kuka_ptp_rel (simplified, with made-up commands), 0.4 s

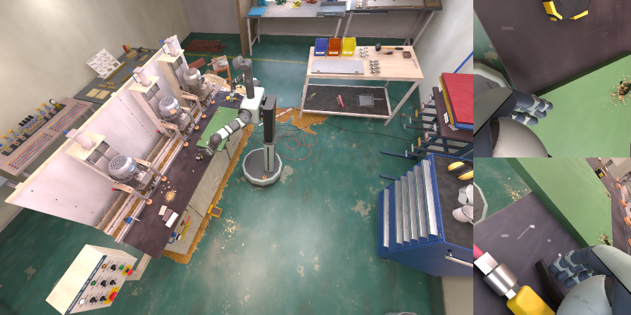R joints 81 52 15 40 -46 -65 -95, 439 -470 19, -1 0 -100, 14 99 0, 70, tips 13 -2 105, 17 80 106, 3 81 105, -10 81 102. L joints 131 63 -12 105 -21 -28 69, 428 306 124, 47 -88 -5, 2 -4 100, 81, tips 13 11 103, 18 -89 104, 4 -90 105, -11 -90 102. Torso joints 826. Base. Camera -363 1185 1515, 28 -48 -83, -94 -30 -15

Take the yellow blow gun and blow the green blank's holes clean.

R: PTP_REL {A1 -1.66, A2 -0.11, A3 1.98, A4 -1.09, A5 1.09, A6 -0.51, A7 -0.90}
R: GRIP(68.7)
R: SET_thumb({thumb_x 0.0, thumb_y 1.5, thumb_z 0.0})
R: SET_index({index_x 0.0, index_y -1.1, index_z 0.0})
R: SET_middle({middle_x 0.0, middle_y -1.5, middle_z 0.0})
R: SET_ring({ring_x -0.2, ring_y -1.7, ring_z 0.0})
